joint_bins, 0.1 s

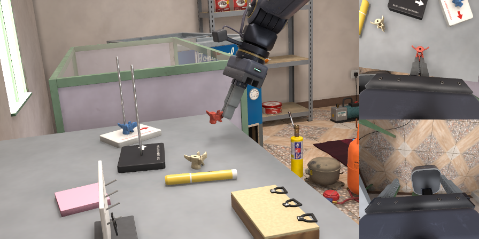R joints -44 49 -9 84 -11 60 44, 438 81 131, 0 0 -100, 0 -100 0, 110. L joints 7 57 -4 58 -49 63 -82, 631 408 59, 4 46 -89, 100 -9 0, 2. Torso joints 511. Camera -180 788 294, 92 -30 -26, -34 -94 -8

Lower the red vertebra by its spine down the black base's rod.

128 128 128 128 128 128 128 255 131 123 128 124 131 134 121 0 128
